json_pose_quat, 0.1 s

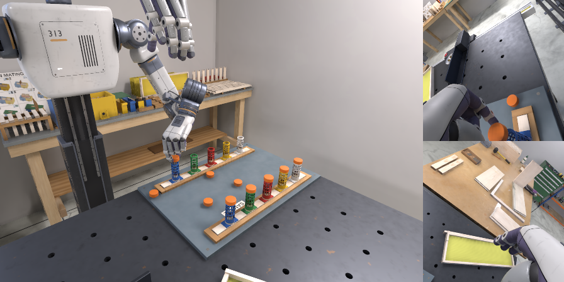R 633 30 1337, 0 0 -100, 100 0 0, 96, tips 15 -12 123, 21 106 124, 4 106 125, -13 107 122, -28 104 102. L 414 163 980, 2 1 -100, -35 94 0, 10, tips 15 -30 124, 15 -65 125, 7 -44 63, -9 -41 57, -22 -41 52. Base. Camera 1039 -214 1378, -69 59 -43, 65 76 1
{"right": {"position": [0.633, 0.030, 1.337], "rotation": [0.001, -0.707, -0.707, 0.000], "gripper": 0.096, "thumb": [0.015, -0.012, 0.123], "index": [0.021, 0.106, 0.124], "middle": [0.004, 0.106, 0.125], "ring": [-0.013, 0.107, 0.122], "little": [-0.028, 0.104, 0.102]}, "left": {"position": [0.414, 0.163, 0.980], "rotation": [0.008, -0.177, 0.984, 0.001], "gripper": 0.010, "thumb": [0.015, -0.030, 0.124], "index": [0.015, -0.065, 0.125], "middle": [0.007, -0.044, 0.063], "ring": [-0.009, -0.041, 0.057], "little": [-0.022, -0.041, 0.052]}, "base": [0.000, 0.000, 0.000]}

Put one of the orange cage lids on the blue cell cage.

{"left": {"position": [0.408, 0.165, 0.975], "rotation": [0.001, -0.174, 0.985, 0.001], "gripper": 0.000, "thumb": [0.021, -0.070, 0.104], "index": [0.023, -0.023, 0.102], "middle": [0.007, -0.045, 0.063], "ring": [-0.010, -0.042, 0.056], "little": [-0.021, -0.042, 0.052]}}
